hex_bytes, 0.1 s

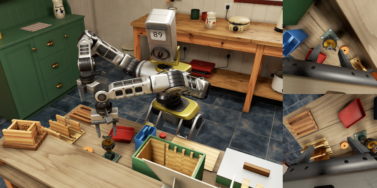R -265 696 1062, 0 100 0, 79 0 -61, 110. L -167 731 865, 0 100 0, -99 0 -12, 57. Base. Camera 1687, -1 52 85, 100 2 0

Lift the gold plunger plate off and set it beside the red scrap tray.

8008008008008008000007FF8028498058008387B5800800800
